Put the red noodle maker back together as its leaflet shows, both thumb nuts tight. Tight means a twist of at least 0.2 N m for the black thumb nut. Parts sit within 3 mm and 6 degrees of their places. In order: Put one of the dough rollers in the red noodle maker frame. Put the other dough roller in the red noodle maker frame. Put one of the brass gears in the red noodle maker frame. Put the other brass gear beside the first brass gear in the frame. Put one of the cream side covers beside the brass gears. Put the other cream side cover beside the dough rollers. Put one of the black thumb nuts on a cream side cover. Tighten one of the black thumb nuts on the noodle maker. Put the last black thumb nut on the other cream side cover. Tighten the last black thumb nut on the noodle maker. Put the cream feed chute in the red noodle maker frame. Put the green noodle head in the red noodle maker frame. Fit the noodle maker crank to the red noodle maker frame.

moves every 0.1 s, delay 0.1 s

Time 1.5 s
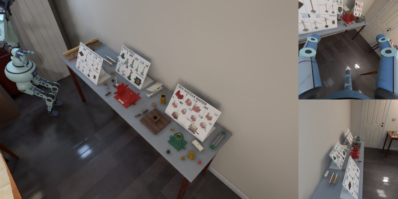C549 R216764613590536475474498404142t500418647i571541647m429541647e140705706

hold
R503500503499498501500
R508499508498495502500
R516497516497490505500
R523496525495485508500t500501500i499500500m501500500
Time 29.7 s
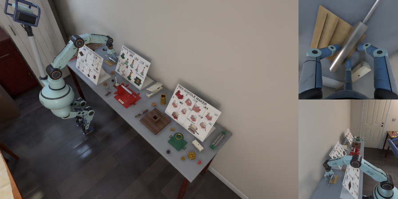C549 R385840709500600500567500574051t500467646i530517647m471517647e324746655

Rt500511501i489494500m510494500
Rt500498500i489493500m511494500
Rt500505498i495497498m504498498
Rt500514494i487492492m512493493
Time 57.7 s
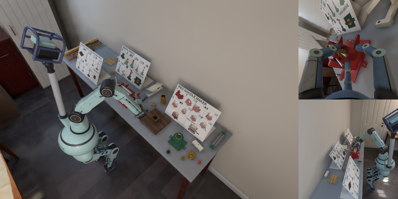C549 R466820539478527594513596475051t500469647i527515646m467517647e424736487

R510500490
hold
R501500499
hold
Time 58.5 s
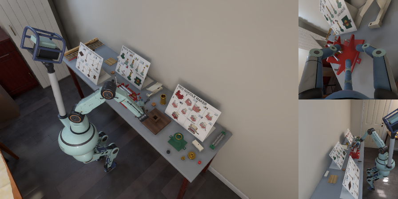C549 R471821533480529594515595474046t500469647i527515646m473516647e426738484

R512500463494506487500
R515499453491506482500
R517499446488506479500
R517498444486505477500
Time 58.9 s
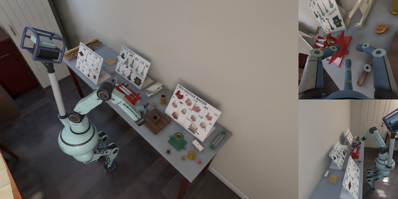C549 R477821515496541591532587462046t500470647i527515646m473516647e422733477

R517497442484503475500
R518497442481501475500
R519498441478499474500
R519499442476496474500
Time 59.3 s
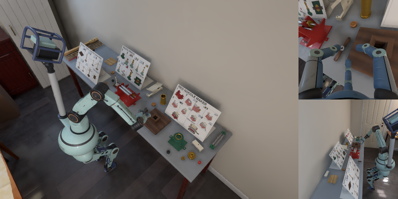C549 R486820489519560578558557442045t500470647i527515646m473516647e415727470

R519501443474494476500
R518505446473492478500
R516509450472489480500
R514513457474488484500
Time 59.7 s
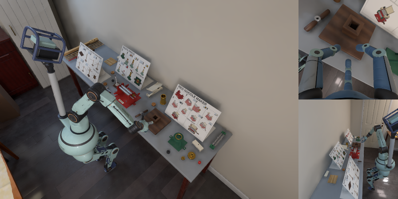C549 R494822464536576554577508437045t500470647i527515646m473516647e411724466

R511516468478489489500
R508516479483492493500
R505512489489494496500
R502507496
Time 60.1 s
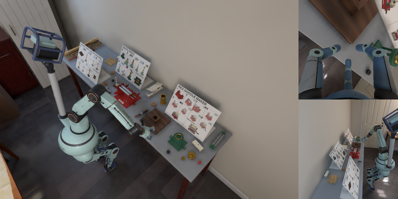C549 R498829451541583537585480451045t500470647i527515646m473516647e412725464

hold
hold
hold
R500500500
B499497500
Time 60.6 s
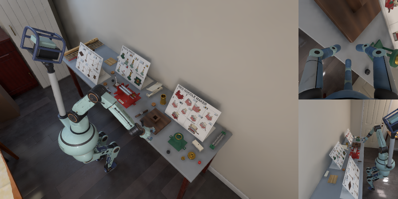C549 R499830450541584535586478453045t500470647i527515646m473516647e413725464

B499492500
B498487500
B498484500
B497481501
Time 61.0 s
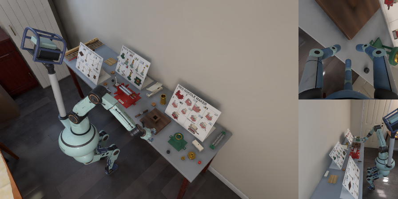C549 R501830447541584535585478453045t500470647i527515646m473516647e414725461

B496478501
B496474501
B496471500
B495469500
